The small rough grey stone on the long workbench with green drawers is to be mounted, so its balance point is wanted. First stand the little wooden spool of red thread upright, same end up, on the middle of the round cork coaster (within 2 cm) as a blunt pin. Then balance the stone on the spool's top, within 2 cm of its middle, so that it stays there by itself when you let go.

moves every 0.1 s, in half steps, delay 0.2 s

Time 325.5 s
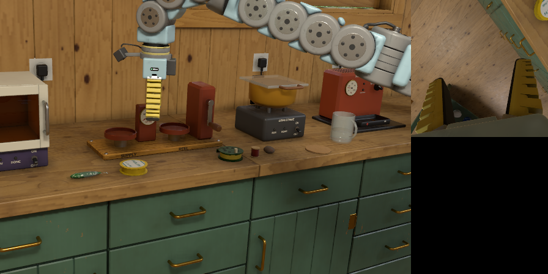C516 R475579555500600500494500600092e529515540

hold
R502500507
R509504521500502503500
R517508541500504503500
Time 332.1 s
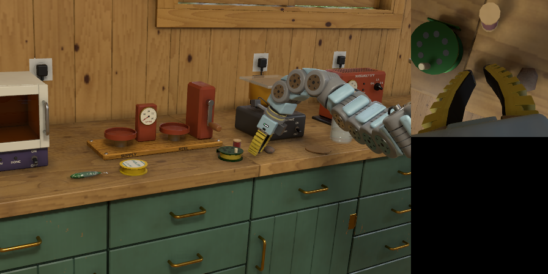C516 R547633662464592518546501589018e604582606

R491462516
R488454526503500503525
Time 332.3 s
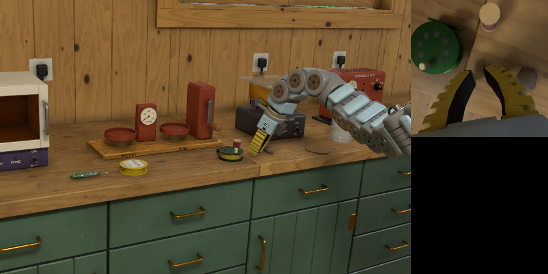C516 R547631662464592518546501589018e604581606

R481454537502500504500
R480466541500500503500
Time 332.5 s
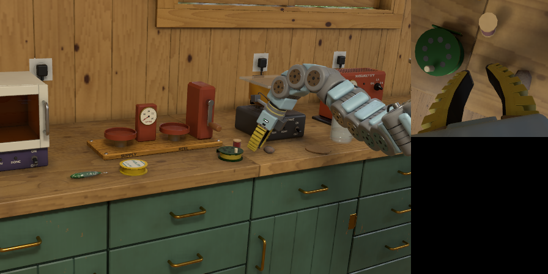C516 R546626664464591519546500589038e602577607

R477476538503500503500
R482486532
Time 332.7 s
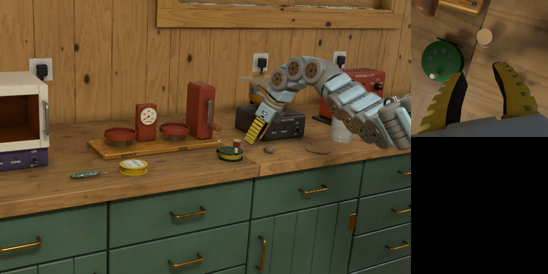C516 R544622669462591519546501589045e597572609

R487490524
R493494515
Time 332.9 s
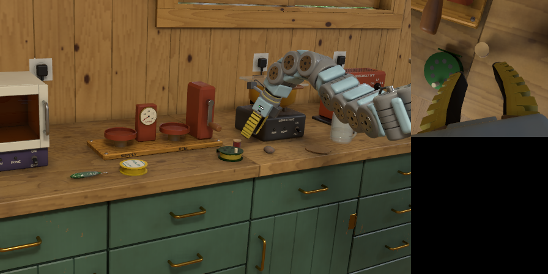C516 R542620673461590520546500589045e593568611

R496496507
hold
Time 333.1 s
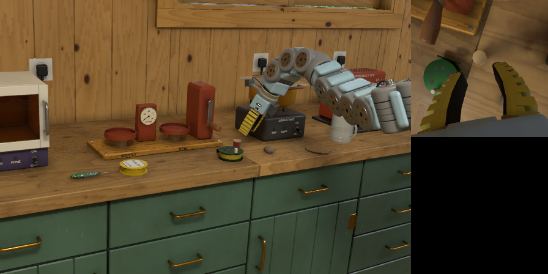C516 R540619675461590520546500589045e591566612

hold
hold
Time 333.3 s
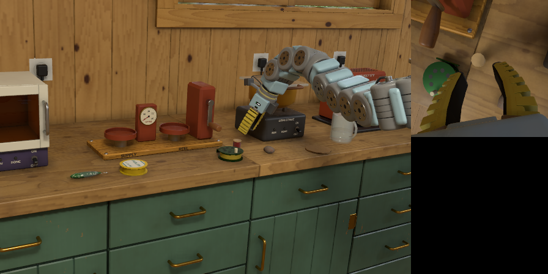C516 R540618676461590520546500589045e591566612

R495512503499500502496
R486526507499500502493
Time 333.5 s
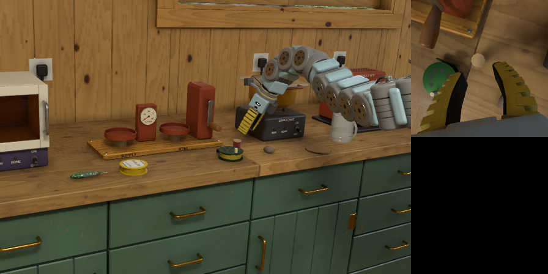C516 R540619676462590520546500589045e591566612

R482538511
R481544510
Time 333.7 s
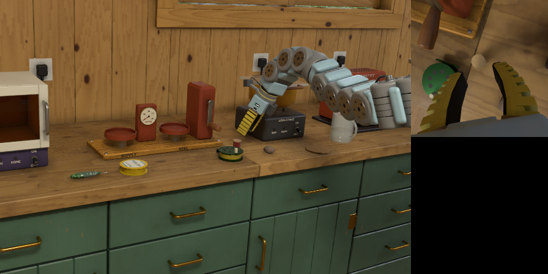C516 R538621677461590519546501589039e589566613

R482542508
R485534508
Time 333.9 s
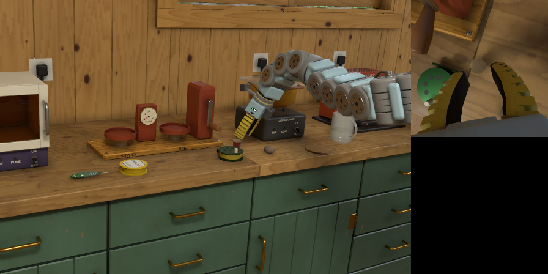C516 R536627678461590519546501589039e587565614

R491524508
R495514503502500501495
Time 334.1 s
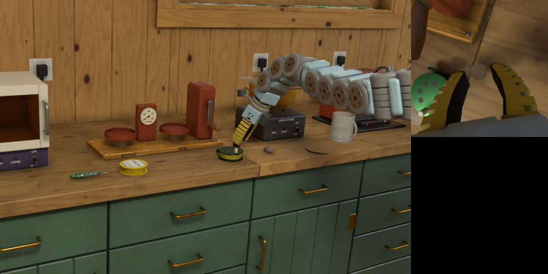C516 R534630679461590519546501589039e585565615

R499508502
R499506502
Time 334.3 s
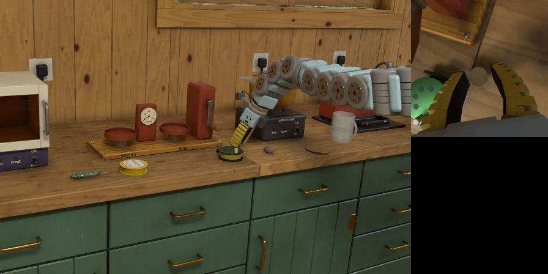C516 R534632679461590520546501589036e584564616

R497502500500500500481
hold
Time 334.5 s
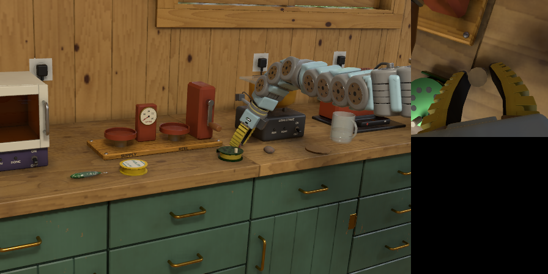C516 R534633679460590520546501589035e584565616

hold
hold
